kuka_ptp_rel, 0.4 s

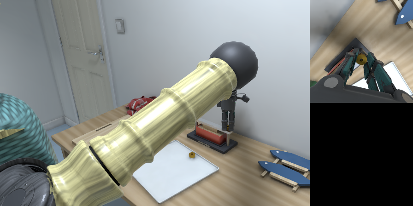R joints 113 16 42 67 -50 -66 -81, 937 -119 127, 0 0 -100, -91 -41 1, 26. Torso joints 560. Base. Camera -14 -638 730, 64 66 -41, 69 -72 -9

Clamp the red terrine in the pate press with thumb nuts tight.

PTP_REL {A1 0.92, A2 -1.01, A3 -2.51, A4 -0.08, A5 2.83, A6 1.15, A7 12.72}
GRIP(14.1)
